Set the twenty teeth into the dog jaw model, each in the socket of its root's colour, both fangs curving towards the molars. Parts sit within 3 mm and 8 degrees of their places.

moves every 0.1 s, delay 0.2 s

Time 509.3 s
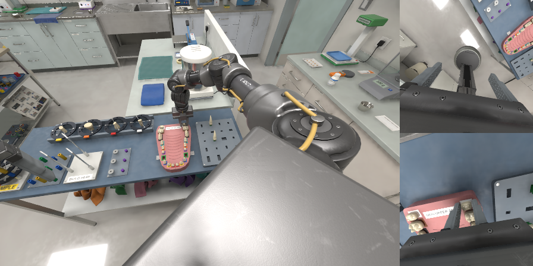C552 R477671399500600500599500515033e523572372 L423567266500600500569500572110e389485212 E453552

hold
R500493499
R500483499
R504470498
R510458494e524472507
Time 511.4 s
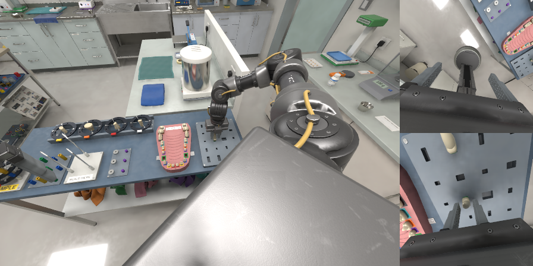C552 R522672375500600500599500514030e571567370 L423568266500600500569500572110e389485212 E453552

hold
hold
hold
R500500500500499500470
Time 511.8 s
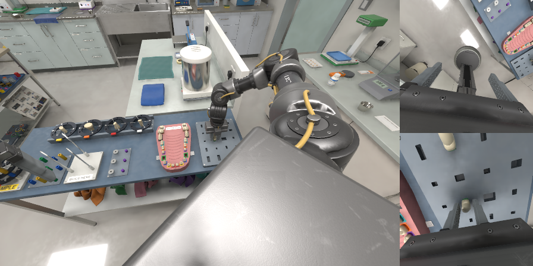C552 R522674375500600500599500514030e570567370 L423567266500600500569500572110e389485213 E453552

hold
R500500500500500500500
hold
hold
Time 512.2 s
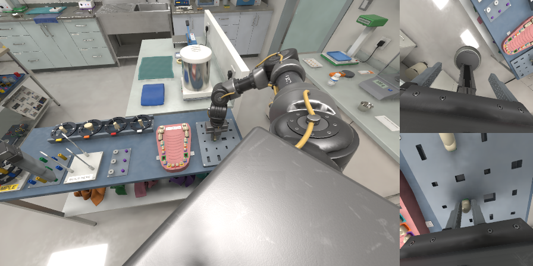C552 R522674375500600500599500515017e570567370 L423567266500600500569500572110e389485213 E453552

hold
R500497500
R500493500
R500484500
R499475499
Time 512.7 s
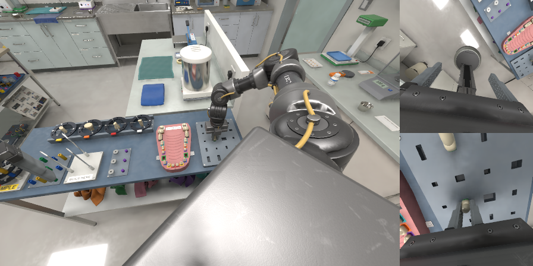C552 R522673375500600500599500514017e571567370 L423567266500600500569500572110e389485212 E453552

R493467496
R482464491
R468470485
R456484479
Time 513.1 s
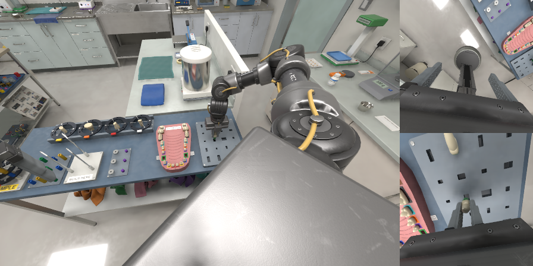C552 R520662374500600500599500514017e572562370 L423567266500600500569500572110e389485213 E453552

R447495476
R445500475
R445500474e441504506
R445500473e438498503
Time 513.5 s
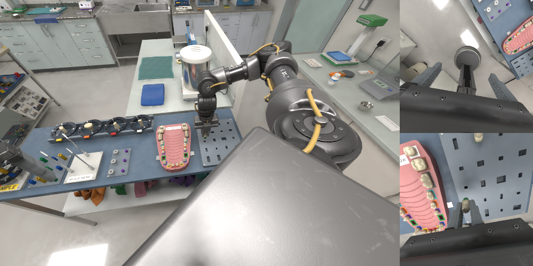C552 R502656366500600500599500514017e553563375 L423567266500600500569500572110e389485213 E453552

R446500474e436495499
R446500474e439497495
R448499475
R449499476
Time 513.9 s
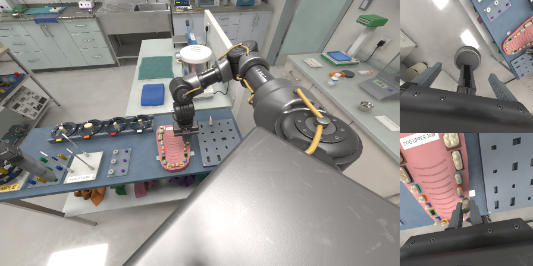C552 R480657356500600500599500514017e528562375 L423567266500600500569500572110e389485213 E453552

R456501479
R462503482
R473508487
R485515493
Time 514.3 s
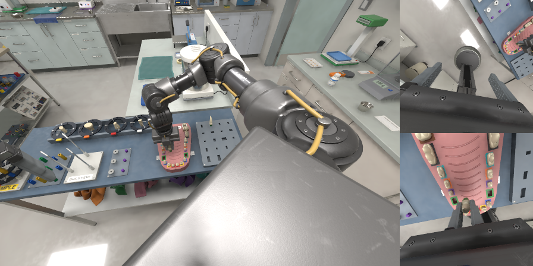C552 R460657347500600500599500514017e509564369 L423567266500600500569500572110e389485213 E453552

R494518497
R499514500
R500508500
hold
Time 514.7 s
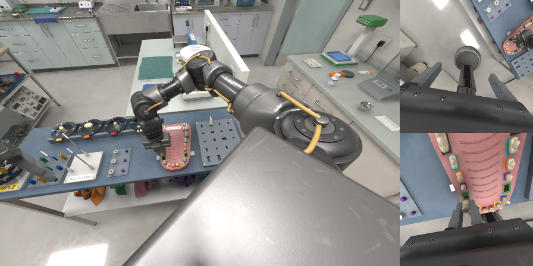C552 R454662344500600500599500514017e504569367 L423567266500600500569500572110e389485213 E453552

R500500500
hold
hold
R500504500
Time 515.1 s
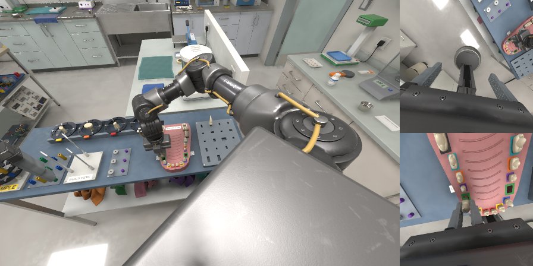C552 R454664344500600500599500514017e504569367 L423567266500600500569500572110e389485213 E453552

R500509500
R500514500
R500515500
R501514500
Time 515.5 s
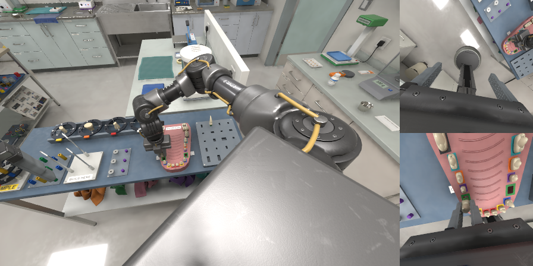C552 R454666344500600500599500514017e504571366 L423567266500600500569500572110e389485212 E453552

R501511500
R500506500
R500502500
hold
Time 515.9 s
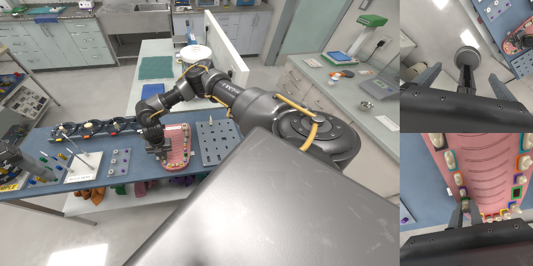C552 R455671344500600500599500514017e504574366 L423567266500600500569500572110e389485213 E453552

hold
R500501500500500500511
hold
hold
hold
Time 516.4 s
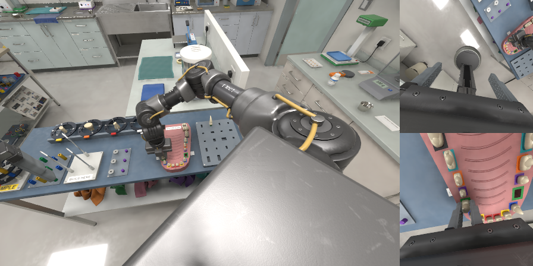C552 R454671344500600500599500514021e504574366 L423567266500600500569500572110e389485213 E453552

hold
hold
R501493500
R501482500
R501467501e502476506
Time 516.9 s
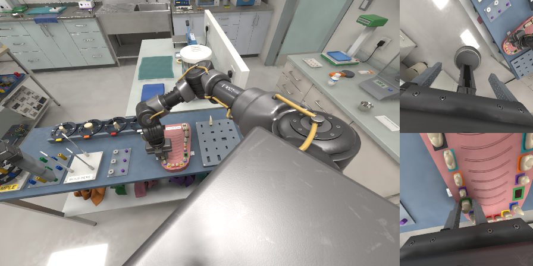C552 R455671344500600500599500514028e504574366 L423567266500600500569500572110e389485212 E453552

R503454503e502460508
R512451512e514454512
R525462523e531466515
R537477534e542479516
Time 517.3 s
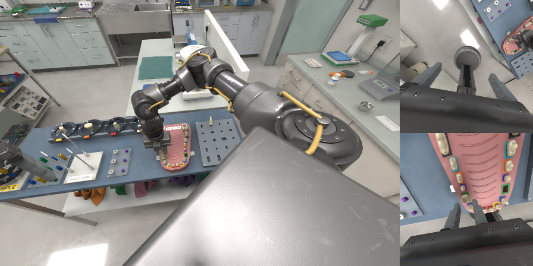C552 R456655346499600500599500515028e507560369 L423567266500600500569500572110e389485213 E453552

R543490540
R544497543
R544501543
R543500542
